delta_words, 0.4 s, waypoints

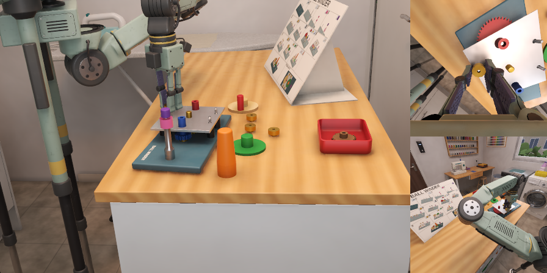R -116 394 1142, 0 100 0, 74 0 -68, 26. Base. Camera 473, -3 40 92, 100 6 0

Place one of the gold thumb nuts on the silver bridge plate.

R down 2 cw 25 close 7
